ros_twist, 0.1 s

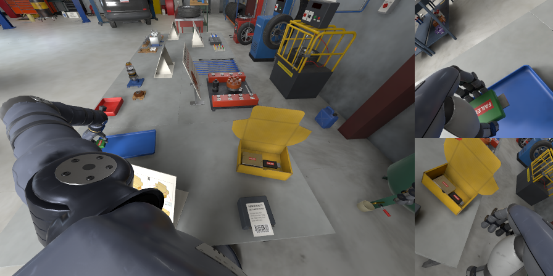R 406 -272 1184, 0 0 -100, 82 58 0, 67, tips 15 6 124, 21 88 126, 4 88 125, -13 89 122, -28 90 109. L 165 842 880, 6 7 -100, 72 -69 0, 45, tips 15 -17 124, 21 -76 125, 4 -77 125, -13 -77 122, -27 -73 109. Base. Head 36 49. Camera 114 46 1498, 53 38 -76, 58 -81 0

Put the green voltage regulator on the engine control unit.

right_twist: {linear: {x: 0.000, y: 0.000, z: 0.000}, angular: {x: 0.00, y: 0.00, z: 0.00}}
right_gripper: {position: 0.067}
right_thumb: {thumb_x: 0.000, thumb_y: 0.000, thumb_z: 0.000}
right_index: {index_x: 0.000, index_y: 0.000, index_z: 0.000}
right_middle: {middle_x: 0.000, middle_y: 0.000, middle_z: 0.000}
right_ring: {ring_x: 0.000, ring_y: 0.000, ring_z: 0.000}
right_little: {little_x: 0.000, little_y: 0.000, little_z: 0.000}
left_twist: {linear: {x: 0.039, y: -0.082, z: 0.152}, angular: {x: 0.01, y: 0.00, z: -0.17}}
left_gripper: {position: 0.030}
left_thumb: {thumb_x: 0.007, thumb_y: -0.057, thumb_z: -0.020}
left_index: {index_x: 0.001, index_y: 0.023, index_z: -0.001}
left_middle: {middle_x: -0.001, middle_y: 0.029, middle_z: -0.007}
left_ring: {ring_x: 0.000, ring_y: 0.000, ring_z: 0.000}
left_little: {little_x: 0.000, little_y: 0.000, little_z: 0.000}
cmd_vel: {linear: {x: 0.000, y: 0.000}, angular: {z: 0.00}}
head: {pan: 0.00, tilt: 0.00}
